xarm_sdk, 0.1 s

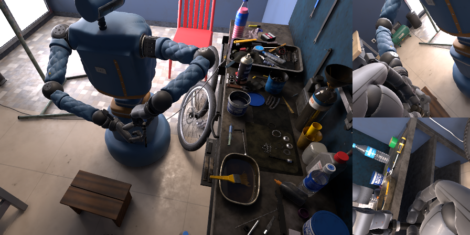R 505 312 87, -42 91 3, 81 39 -44, 0, tips 17 37 107, 24 52 109, 6 45 63, -14 43 56. L 506 309 141, 0 1 -100, 20 98 1, 6, tips 16 -35 122, 25 -61 124, 6 -54 123, -13 -40 61. Camera 1057 563 876, -63 -13 -76, -20 98 0
right.set_servo_cartesian([505.5, 312.4, 87.5, -85.9, -64.1, 21.4])
right.set_gripper_position(0)
right.move_thumb(16.7, 36.5, 107.4)
right.move_index(24.4, 52.4, 108.7)
right.move_middle(5.6, 45.0, 63.4)
right.move_ring(-13.6, 43.0, 56.4)
left.set_servo_cartesian([506.0, 309.0, 140.6, 179.7, -0.3, 168.3])
left.set_gripper_position(52)
left.move_thumb(16.3, -35.2, 122.3)
left.move_index(24.8, -60.9, 124.5)
left.move_middle(5.6, -54.2, 122.6)
left.move_ring(-13.2, -40.5, 61.4)

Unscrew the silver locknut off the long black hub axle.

right.set_servo_cartesian([505.7, 312.0, 87.3, -85.9, -63.9, 21.3])
right.move_thumb(22.8, 51.2, 102.2)
right.move_index(23.4, 33.4, 90.7)
right.move_ring(-13.5, 43.1, 56.4)
left.set_servo_cartesian([504.9, 307.7, 140.8, 179.7, 0.2, 193.5])
left.set_gripper_position(0)
left.move_thumb(18.3, -43.2, 120.3)
left.move_index(24.3, -54.6, 122.3)
left.move_middle(5.6, -53.3, 122.4)
left.move_ring(-13.2, -40.5, 59.3)
